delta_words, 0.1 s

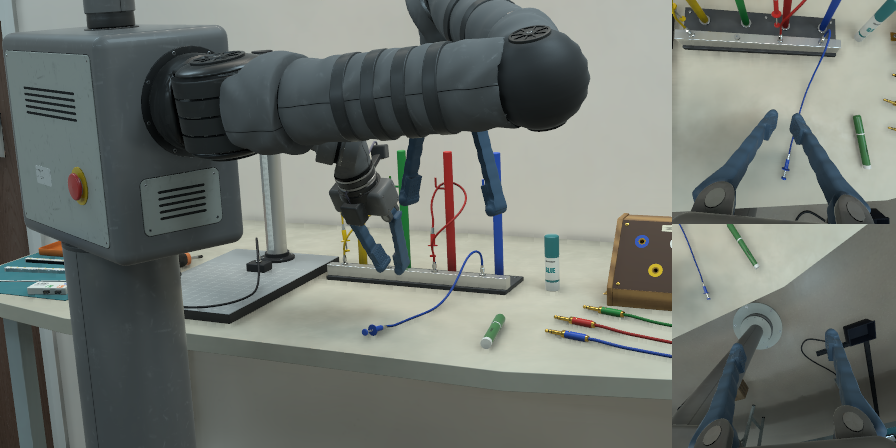R 132 302 1426, 0 100 0, 74 0 -67, 124. L 61 467 1757, 28 88 38, 80 0 -59, 20. Camera 559, -1 22 98, 100 6 0

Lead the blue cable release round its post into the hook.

R right 0 L left 17 down 31 near 52 tipnear 6 cw 4 tipleft 4
